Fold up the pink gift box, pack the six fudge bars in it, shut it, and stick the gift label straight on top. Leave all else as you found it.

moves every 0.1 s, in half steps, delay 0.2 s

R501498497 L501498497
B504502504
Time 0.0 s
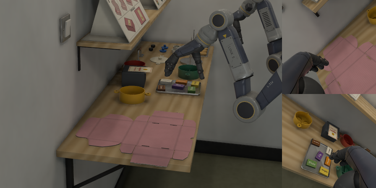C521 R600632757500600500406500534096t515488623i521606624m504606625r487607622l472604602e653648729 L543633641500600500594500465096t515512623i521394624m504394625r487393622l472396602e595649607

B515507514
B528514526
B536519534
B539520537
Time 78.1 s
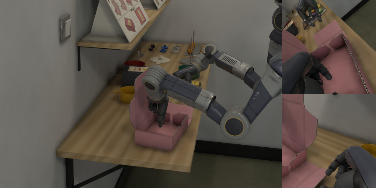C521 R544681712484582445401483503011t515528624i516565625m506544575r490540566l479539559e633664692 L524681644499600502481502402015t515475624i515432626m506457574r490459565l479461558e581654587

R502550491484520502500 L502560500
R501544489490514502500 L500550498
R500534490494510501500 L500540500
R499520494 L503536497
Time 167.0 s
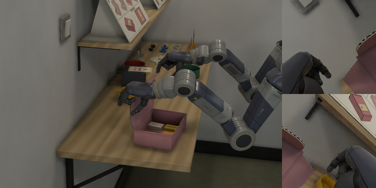C521 R525656700453587518419450529023t515521624i515574626m506543574r490540565l479539559e622674717 L492657619453587517581550470023t515480624i515427626m507457574r490460566l479461559e590678616

hold
hold
hold
hold
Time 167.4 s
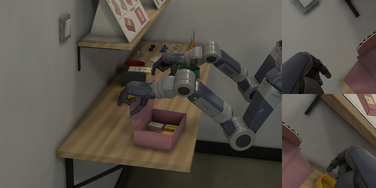C521 R523657702453587518418450529022t515521624i515574626m506543574r490540566l479539559e622674718 L492657619453587517581550470023t515480624i515427626m507457574r490460566l479461559e590678616

L503498503
hold
R502498499
hold
hold
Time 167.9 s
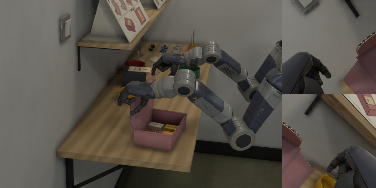C521 R523657702453587518419450529022t515521624i515574626m506543574r490540566l479539559e622674718 L492657619453587517581550470023t515480624i515427626m507457574r490460566l479461559e590678616

R503500501
R489500500t500504499i500494499 L496500510500498500500t500498500i500503499
R465502495498498501500t501519496i502480495m500500498r500500498l500500499 L482504525500496500500t501487498i501514497m500500499r500500499l500500499
R455504486498496501500t500505499i500494499m500500501r500500499l500499500 L482504536501496502500t500497500i500504500m499500500r500499500l500500501
R466504475t502518495i502483495m500500499r500500498l500500499 L498504536t501490498i501509498m500500499l501500500
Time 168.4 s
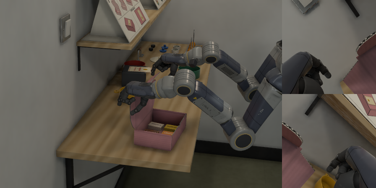C521 R522657702453587518419450529021t515521624i515572626m506543574r490540566l479539559e621673717 L492657620453587517582550471023t515480624i515427625m507457574r490460566l479461559e590678616

R488500472t500493502i499508502m500500501r500500501l500500501 L513502527498498501500t502477492i503521492m500500497r500499498l501500498
R508498482 L519498509t500498500i500503500m500499500r500501500l501500500
R516496487t501487503 L519496505t502509503i499489503m500500502r500501501l500500501
R518498486t504492502 L521496504t503517505
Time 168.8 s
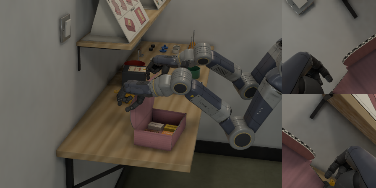C521 R514658697453587517418450529000t514536621i517557622m507543573r490540565l479539559e617670716 L490658626453587516582550473002t513466622i516442622m507457573r490459565l479461559e592678618

R518502482494492500500t505494501 L525498507506508498500t506513503m500500501
R520502476484478504500t506496501 L531500511515522494500
R521502472481472506500t509498501 L533500517520530492500t510504501
R516502465481470506500t512499501 L530500524518530492500t513501500
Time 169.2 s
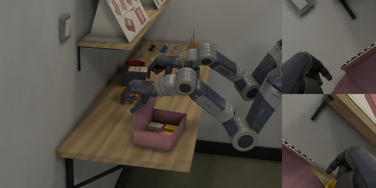C521 R517658695452587514418450527017t509524624i515568625m507543574r490540566l479539560e618671715 L494658626453586517582550472017t509477625i515432625m507457574r490460566l479461560e593679618

R507502460482468503500t513501501 L526500532516532491500t516498500
R499502466486468502500t510502500 L520502533514534492500t513496500
R496500469488468503500t507503500 L518500532510534494500t508495500
R498498468490468502500t505504500 L517498530508532494500t505495499
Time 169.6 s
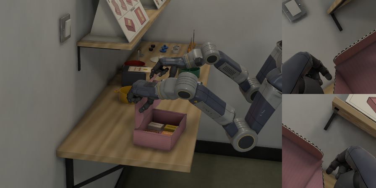C521 R520658687449586491414451515019t516521625i515568625m507543574r490540566l479539560e624675718 L500658630464585537577550460022t516481625i515432625m507456574r490460566l479461560e592679616

R508500473492476501500t501505499i500499500 L523500523507526497500t500494499i500502500
R524508479494488502500t499510498i501493499m500500499r500500499l500500499 L534508508t497484496i502514497m500500498r500499498l500500498
R540522481t498509498m500500497r500500497l500500498 L543520493t498473492i504524492m500500497r500500497
R547536483t499509498i501492498m500500497l501500497 L548530486t500472491i504526490m500500497r500500497l501500497
